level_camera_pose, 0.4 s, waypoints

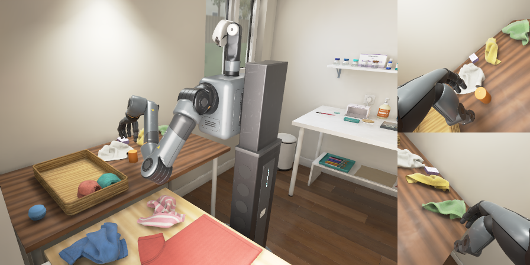R -54 494 1602, 0 100 -1, -90 0 44, 40, tips 17 18 124, 26 76 124, 6 75 125, -15 75 121. L -331 476 1158, 0 100 0, 70 0 -72, 53, tips 17 -13 124, 27 -82 125, 6 -83 124, -16 -83 121. Base. Camera 1378, 1 36 93, 100 -2 0
R486623650500600499410500544040t500500500i500500500m500500500r500500500 L417619539500600500570500428053t500500500i500500500m500500500r500500500 B500500500

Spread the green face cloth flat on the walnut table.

R483625657500600499413501550040 L432620572500600501566500424047t500497500i500504500m500504500r500505500
